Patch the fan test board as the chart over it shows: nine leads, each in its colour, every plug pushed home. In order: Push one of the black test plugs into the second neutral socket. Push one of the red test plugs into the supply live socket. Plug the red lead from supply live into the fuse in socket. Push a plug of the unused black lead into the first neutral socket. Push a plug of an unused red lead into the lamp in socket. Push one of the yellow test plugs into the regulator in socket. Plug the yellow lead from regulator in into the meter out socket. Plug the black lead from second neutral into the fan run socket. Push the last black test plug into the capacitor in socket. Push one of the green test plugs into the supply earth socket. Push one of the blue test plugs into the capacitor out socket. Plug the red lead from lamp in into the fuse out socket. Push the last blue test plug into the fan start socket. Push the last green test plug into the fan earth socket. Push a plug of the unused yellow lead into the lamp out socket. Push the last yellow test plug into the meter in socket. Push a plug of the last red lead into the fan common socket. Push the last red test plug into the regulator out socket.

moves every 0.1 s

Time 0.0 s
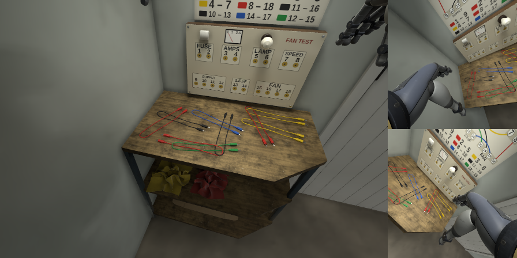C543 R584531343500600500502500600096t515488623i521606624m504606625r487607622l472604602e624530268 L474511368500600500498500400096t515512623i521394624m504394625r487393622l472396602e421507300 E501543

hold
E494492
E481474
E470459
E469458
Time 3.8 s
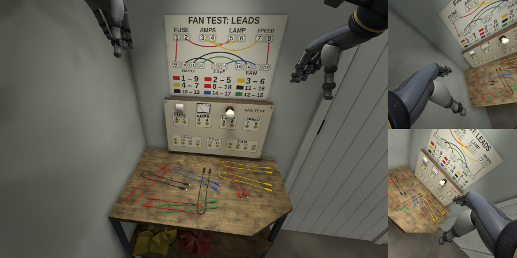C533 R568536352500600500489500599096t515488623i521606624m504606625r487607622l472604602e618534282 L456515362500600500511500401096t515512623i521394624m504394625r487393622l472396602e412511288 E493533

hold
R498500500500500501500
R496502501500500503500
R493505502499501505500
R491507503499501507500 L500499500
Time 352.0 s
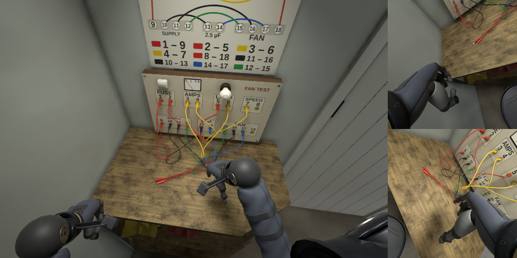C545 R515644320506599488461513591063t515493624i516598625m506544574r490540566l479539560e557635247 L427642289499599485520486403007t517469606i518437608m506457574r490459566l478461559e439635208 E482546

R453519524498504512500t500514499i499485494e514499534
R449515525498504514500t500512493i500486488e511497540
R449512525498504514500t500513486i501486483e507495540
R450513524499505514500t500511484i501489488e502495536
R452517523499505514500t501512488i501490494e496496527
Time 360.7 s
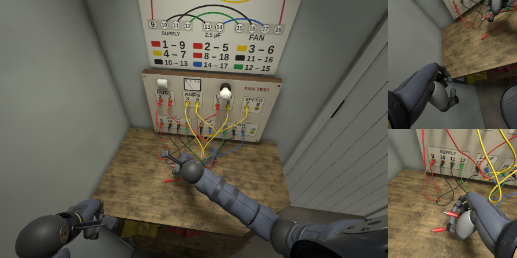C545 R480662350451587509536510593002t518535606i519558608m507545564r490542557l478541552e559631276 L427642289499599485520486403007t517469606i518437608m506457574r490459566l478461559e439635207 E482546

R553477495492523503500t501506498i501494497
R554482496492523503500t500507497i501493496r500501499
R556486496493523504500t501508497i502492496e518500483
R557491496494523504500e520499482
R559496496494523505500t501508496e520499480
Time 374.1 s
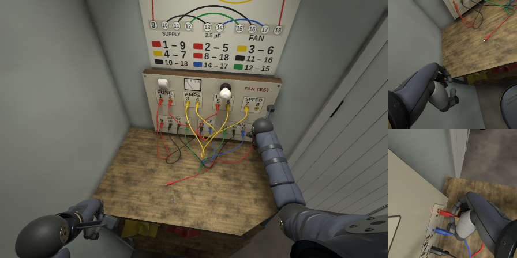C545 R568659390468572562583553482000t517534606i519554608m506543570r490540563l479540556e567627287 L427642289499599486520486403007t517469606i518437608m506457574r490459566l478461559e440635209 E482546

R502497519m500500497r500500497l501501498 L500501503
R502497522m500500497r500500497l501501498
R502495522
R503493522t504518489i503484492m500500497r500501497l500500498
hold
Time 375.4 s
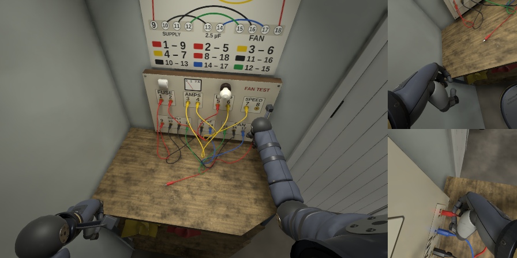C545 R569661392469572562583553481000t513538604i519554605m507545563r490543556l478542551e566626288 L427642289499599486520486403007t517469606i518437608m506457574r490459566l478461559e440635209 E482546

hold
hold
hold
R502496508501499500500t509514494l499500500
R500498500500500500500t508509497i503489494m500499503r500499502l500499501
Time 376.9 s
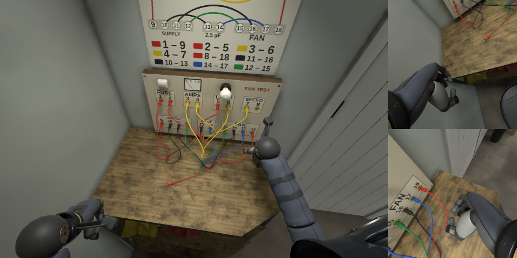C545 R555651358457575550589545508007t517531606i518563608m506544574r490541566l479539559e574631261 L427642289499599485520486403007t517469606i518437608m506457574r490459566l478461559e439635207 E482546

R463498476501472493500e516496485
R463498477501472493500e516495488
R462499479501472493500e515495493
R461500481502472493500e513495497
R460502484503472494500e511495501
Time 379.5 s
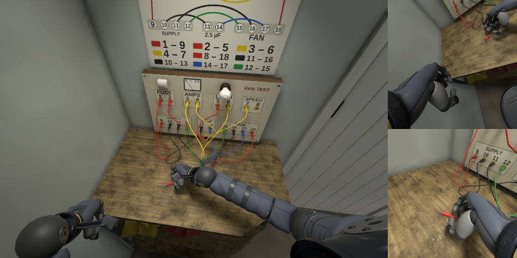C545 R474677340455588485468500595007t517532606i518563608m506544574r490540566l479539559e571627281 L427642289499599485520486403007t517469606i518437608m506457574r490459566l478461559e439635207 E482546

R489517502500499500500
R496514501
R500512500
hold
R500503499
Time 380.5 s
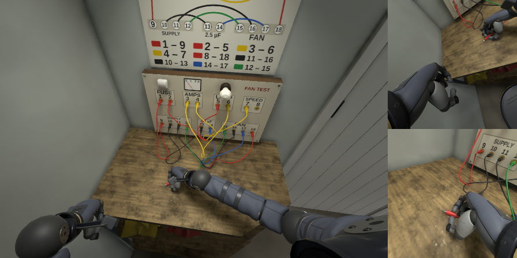C545 R471683340455588484467500595003t518534607i518560608m506543574r490540566l479539559e568628281 L427642289499599485520486403007t517469606i518437608m506457574r490459566l478461559e439635207 E482546

R500502499t500501500i501495500
Rt500501498i501497498
Rt500505497i501494497m501500497r500500497l500500498
Rt500508496i501491495
R501499499t501508496m500500497r500500497l501500497
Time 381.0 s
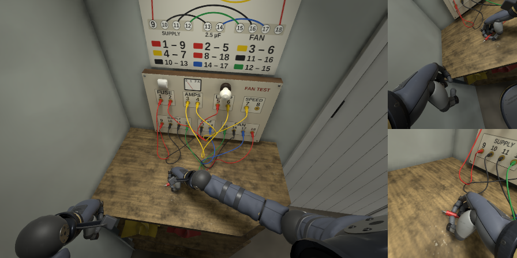C545 R471683340455588484467500595001t518535606i519558607m506544572r490540564l479540558e568628281 L427642289499599485520486403007t517469606i518437608m506457574r490459566l478461559e439635207 E482546

R501492500m500500497r500500497
R500484500t501507497i501494497m500500497r500500497l501500498e506496505
R500481500t501504498i501496498m500500497r500500497l500500498
R500483500t500503499i500497499m500500497r500500497l500500498
R500488500m500500497l500500498 L500500500
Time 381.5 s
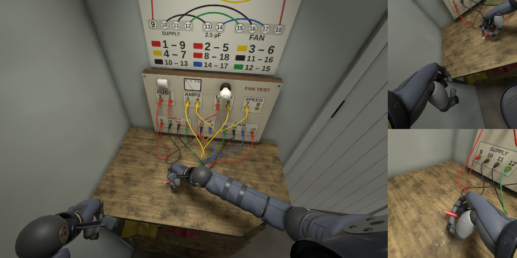C545 R471675340455588484468500595001t518534606i518558608m506544567r491540559l479540554e570627283 L427642289499599485520486403007t517469606i518437608m506457574r490459566l478461559e439635207 E482546

R500493500r499501498l500501498
Rm500501498
hold
Rr500502499l500501499
hold
R503497500500502500500t501505498i501496498
R520484499497512500500t501506497i501495497m500500499r500501499
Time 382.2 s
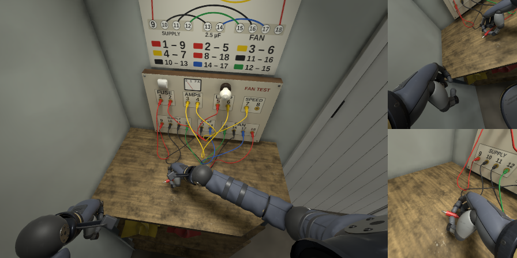C545 R472674340455588485468500595002t517534606i518558608m506545564r490542557l478541552e570627283 L427642289499599485520486403007t517469606i518437608m506457574r490459566l478461559e439635207 E482546

R539471498495522499500l500500499
R550465498493528499500t501507497i501493497
R552465498493529500500t501508496i501492496
R552468500493529501500t501510496i502491496
R553470501493529501500t501511495i502490495e515498482
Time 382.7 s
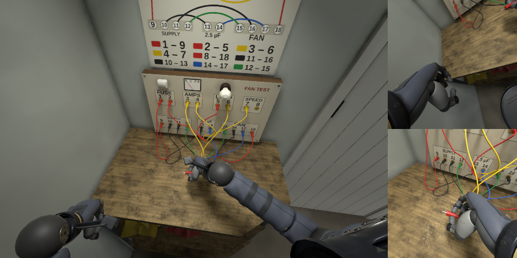C545 R496657340450587497515512598001t517535606i518557608m506545563r490543556l478541551e580628269 L427642289499599485520486403007t517469606i518437608m506457574r490459566l478461559e439635207 E482546

R554471502493529501500t501512494i502489494e514497486
R555471502493529502500t502513493i502488493e511497488
R555472504493529503500e508498490
R555473506493529503500m500501499e505498494
R554474508494529504500e502499498
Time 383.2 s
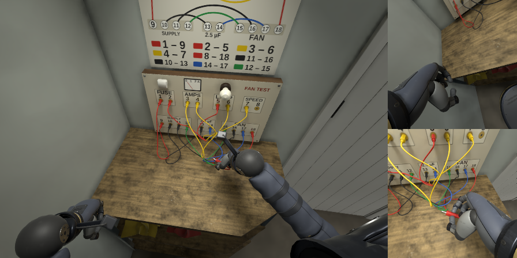C545 R524642342449585514561525575001t517535606i519557608m506545563r490543556l478541551e586626263 L427642289499599485520486403007t517469606i518437608m506457574r490459566l478461559e439635207 E482546

R553474510495529505500e500500503
R552474513495529505500e497500509
R551474517496529505500e494499517
R546476522496529506500e491499525
R540479527497528506500e489498532
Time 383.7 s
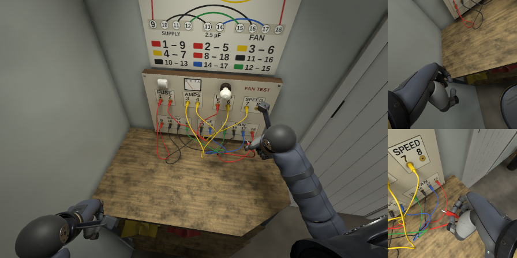C545 R552628351453581534587537532001t517535606i519557608m506546562r490543556l478541551e584626268 L427642289499599485520486403007t517469606i518437608m506457574r490459566l478461559e439635207 E482546

R533482531498526505500e487495535
R527486533498524505500e493490536
R519490533499520504500e499486534
R512494533500517503500e498486531
R505498533500512502500e492489527
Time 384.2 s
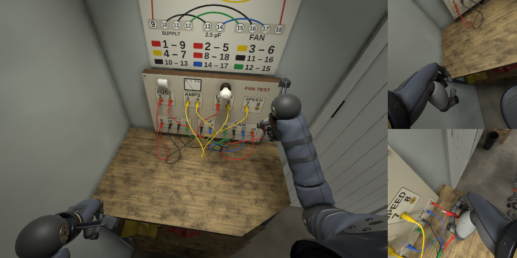C545 R565621369463579549589546494001t517535606i519557608m506546562r490543556l478541551e580621286 L427642289499599485520486403007t517469606i518437608m506457574r490459566l478461559e439635207 E482546

R499501531500508502500e489491524
R496503527500505501500
R496503524
R497503521t502511494i502490494r500501499
R498502519t502507497i501493497
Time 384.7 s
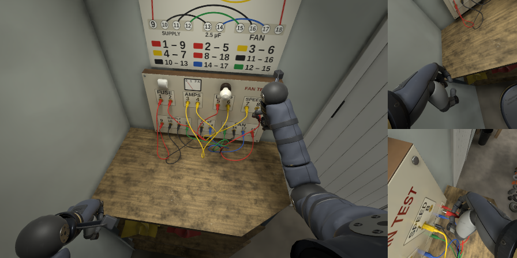C545 R564623383466578552587547487001t517535606i519557608m506546562r490543556l478541551e575617296 L427642289499599485520486403007t517469606i518437608m506457574r490459566l478461559e439635207 E482546

R499501512t501505498i500495497
R500500505
R500500501t501506497
hold
hold
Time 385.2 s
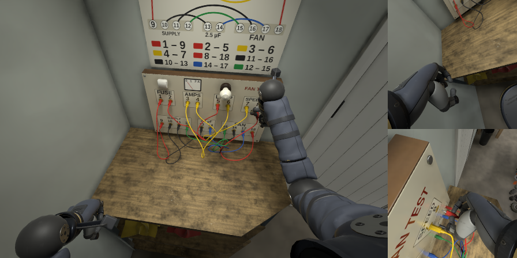C545 R564623387466578552587547487002t518535606i518557608m506546562r490543556l478541551e574616298 L427642289499599485520486403007t517469606i518437608m506457574r490459566l478461559e439635207 E482546

R501501503
R501501506
R501501506
R500500504
R500499503
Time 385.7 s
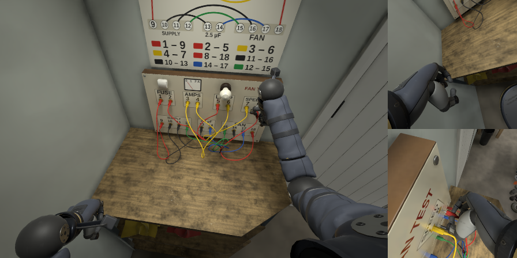C545 R564624389466578552587547487002t518535606i518557608m506546562r490543556l478541551e574615300 L427642289499599485520486403007t517469606i518437608m506457574r490459566l478461559e439635207 E482546

R501499503
R501498502
R502497502
R502496502t501507497i502493496
R502496503501501500500t501508496i502492495
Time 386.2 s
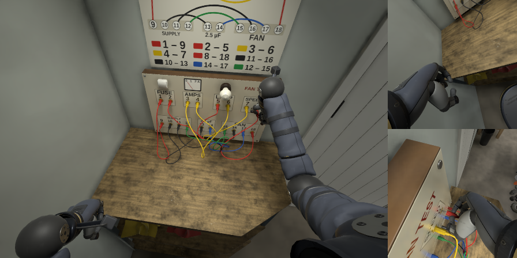C545 R565623390466578552587547487002t518535606i518557608m506546562r490543556l478541551e574615301 L427642289499599485520486403007t517469606i518437608m506457574r490459566l478461559e439635207 E482546

R502498505502501500500t501510496i502490495
R501499506502501500500t502511495i502489494
R501500504t502510496i501490495
R501499503501500500500t503511495i501489494
Rt503512494i500488493
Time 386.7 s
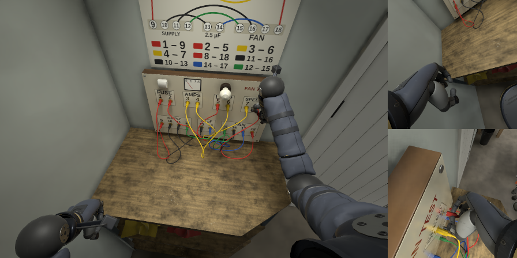C545 R565622391466577554587548487001t517535606i519557608m506546562r490543556l478541551e574615301 L427642289499599485520486403007t517469606i518437608m506457574r490459566l478461559e439635208 E482546

Rt503513493i502487492
hold
hold
hold
R500500503
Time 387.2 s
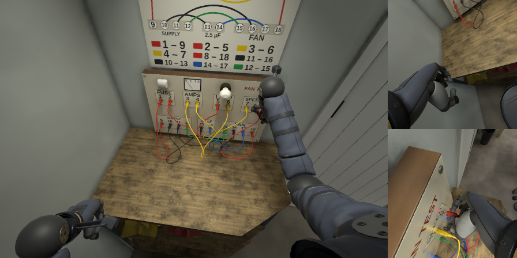C545 R565622391466577555587548487001t517536606i521557608m506546562r490543556l478541551e574615301 L427642289499599485520486403007t517469606i518437608m506457574r490459566l478461559e439635208 E482546

hold
hold
R500500505502501499500
R501500508503502499500t505519488i502481486m500499501
R501500510504502500500t506522486i503478484
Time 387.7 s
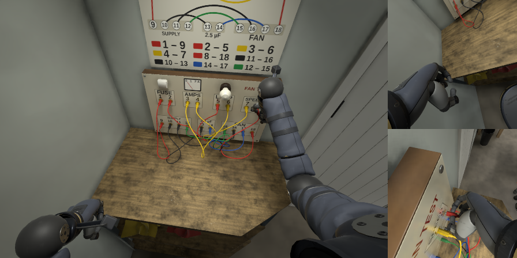C545 R565622392468576557587547487001t516536606i520557608m506545563r490543556l478541551e573615301 L427642289499599485520486403007t517469606i518437608m506457574r490459566l478461559e439635208 E482546

R501500511504502500500t506523485
R502501512504502499500
R503501513504502499500m500500499
R503501513
hold
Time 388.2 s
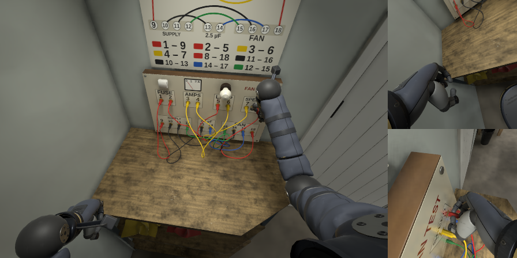C545 R566622396470573562587547487000t515536605i518558608m507545563r490543556l478541551e573615302 L427642289499599486520486403007t517469606i518437608m506457574r490459566l478461559e440635208 E482546

R502502509
hold
hold
hold
R501501504t503512494i503488493
R501499498t500499500i500499500
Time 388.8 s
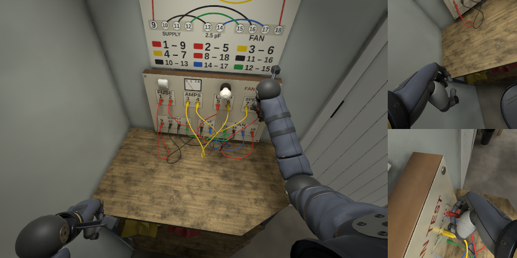C545 R566622396470573562587547487000t516536606i520558608m507545562r490543556l478541551e573615302 L427642289499599486520486403007t517469606i518437608m506457574r490459566l478461559e440635208 E482546

R503492488499496499500t499498500i498501500e511500494
R504486476497491499500t499497500i494502499e519500490
R503484465496484498500t499496501i498504499
R501487461495478497500t501498500m500499504r500499502l501499502
R498492463494475496500t502499500m500498507r500498506l501498505
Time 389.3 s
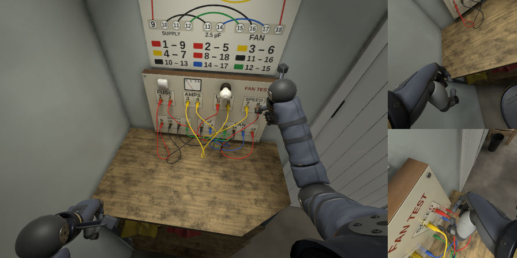C545 R566616381461576551590544503006t515532606i518561608m507544563r490543556l478541551e581616295 L427642289499599485520486403007t517469606i518437608m506457574r490459566l478461559e439635208 E482546

R495496465493474495500t502500500m500499509r500498504l500499504
R491499467493473494500r500497504l500499503e529492483
R487502467493472494500t501500500m500501505r500498504l500500502e540482483
R484506468494471494500e546474484
R481509470495471493500l500500502e544468487
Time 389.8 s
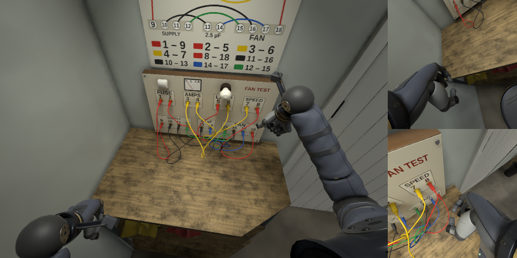C545 R560616362452586519583537543006t517532606i518562608m507543573r490539563l478540556e599610285 L427642289499599485520486403007t517469606i518437608m506457574r490459566l478461559e439635207 E482546

R478512472496472493500r500500502e534471491
R475514473496472493500l500500502e519482494
R473516474497471492500r500501501
R473515475499471492500r500501501l501500502
R473516474500472492500
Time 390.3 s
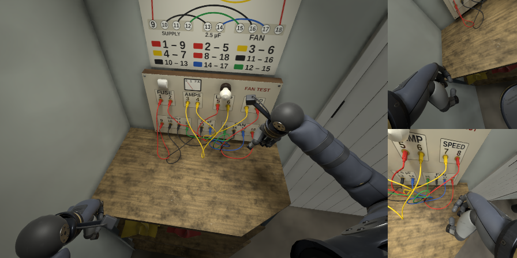C545 R549623348462592493559530575006t517532606i518562608m507544574r490540565l478540559e609601282 L427642289499599485520486403007t517469606i518437608m506457574r490459566l478461559e439635207 E482546

R473516474500472492500
R473515474501472492500
R474515474502472492500
R473515474503472492500
R473515473504472493500
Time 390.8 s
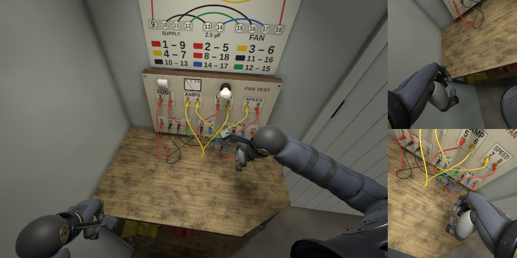C545 R534633332487597480513522597006t517532606i518562608m507544574r490540566l479539560e608602283 L427642289499599485520486403007t517469606i518437608m506457574r490459566l478461559e439635207 E482546

R472515473504472493500
R473516473504472493500
R473516474505472494500
R475515475505474495500
R484509484504484497500
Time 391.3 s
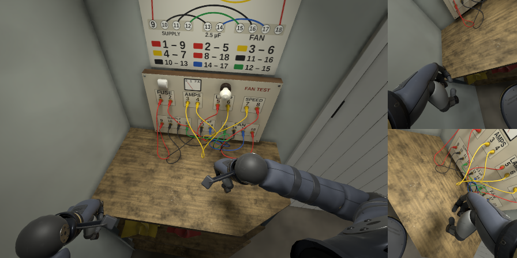C545 R521641318508599487465515593006t517532606i518562608m507544574r490540566l479539560e603607284 L427642289499599485520486403007t517469606i518437608m506457574r490459566l478461559e439635207 E482546

R494503494502494499500
R500500500500499500500
hold
hold
hold
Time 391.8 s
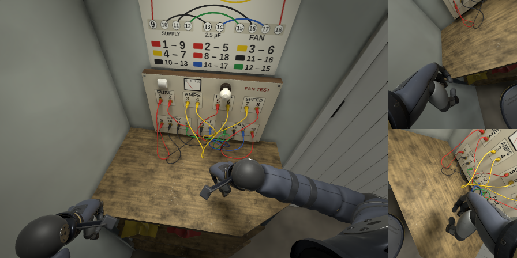C545 R519642317509599489460514591006t517532606i518562608m507544574r490540566l479539560e602607284 L427642289499599485520486403007t517469606i518437608m506457574r490459566l478461559e439635207 E482546

hold
hold
hold
hold
hold
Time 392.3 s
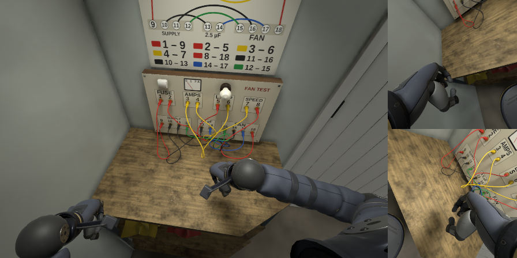C545 R519642317509599489460514591006t517532606i518562608m507544574r490540566l479539560e602607284 L427642289499599485520486403007t517469606i518437608m506457574r490459566l478461559e439635207 E482546

hold
hold
hold
hold
hold
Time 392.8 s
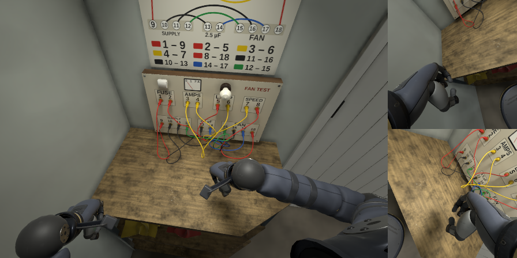C545 R519642317509599489460514591006t517532606i518562608m507544574r490540566l479539560e602607284 L427642289499599485520486403007t517469606i518437608m506457574r490459566l478461559e439635207 E482546

done
